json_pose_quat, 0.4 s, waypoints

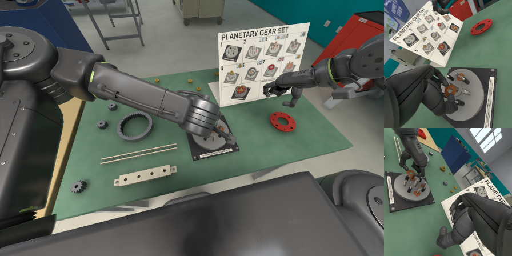R 353 -343 181, 1 0 -100, 82 58 0, 26, tips 14 13 90, 13 66 92, 5 37 62, -8 34 55, -18 33 49. L 343 -136 99, 0 0 -100, -78 62 0, 12, tips 14 -22 91, 15 -55 92, 5 -37 53, -9 -36 47, -18 -35 43. Base. Head -13 57. Camera 121 -18 481, 53 -12 -84, -22 -98 0
{"right": {"position": [0.353, -0.343, 0.181], "rotation": [0.003, 0.460, 0.888, 0.000], "gripper": 0.026, "thumb": [0.014, 0.013, 0.090], "index": [0.013, 0.066, 0.092], "middle": [0.005, 0.037, 0.062], "ring": [-0.008, 0.034, 0.055], "little": [-0.018, 0.033, 0.049]}, "left": {"position": [0.343, -0.136, 0.099], "rotation": [0.001, -0.433, 0.901, 0.001], "gripper": 0.012, "thumb": [0.014, -0.022, 0.091], "index": [0.015, -0.055, 0.092], "middle": [0.005, -0.037, 0.053], "ring": [-0.009, -0.036, 0.047], "little": [-0.018, -0.035, 0.043]}, "base": [0.000, 0.000, 0.000], "head": [-0.218, 0.993]}

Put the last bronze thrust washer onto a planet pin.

{"right": {"position": [0.353, -0.342, 0.181], "rotation": [0.004, 0.460, 0.888, 0.000], "thumb": [0.014, 0.012, 0.091], "middle": [0.005, 0.037, 0.061], "ring": [-0.009, 0.034, 0.054]}, "left": {"position": [0.331, -0.148, 0.075], "rotation": [0.001, -0.426, 0.905, 0.001], "gripper": 0.000, "thumb": [0.014, -0.026, 0.089], "index": [0.016, -0.048, 0.089]}, "base": [0.001, 0.001, 0.001], "head": [-0.215, 0.992]}
